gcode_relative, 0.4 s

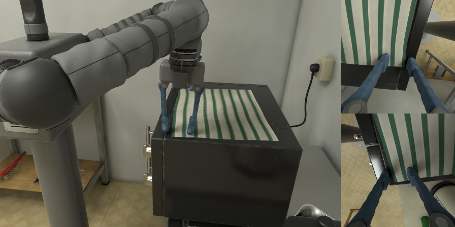R 478 -194 1138, -5 0 -100, 100 1 -5, 45. L 461 119 1138, -5 0 -100, -100 -1 5, 44. Camera 541 -801 1455, -12 90 -42, 99 14 1

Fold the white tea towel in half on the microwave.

T1 G91 G1 X-34.1 Y2.0 Z-4.3 A0.0 B-8.5 C0.0 S44.4
T2 G91 G1 X-24.4 Y3.1 Z-4.3 A-0.3 B-8.3 C-0.1 S44.1
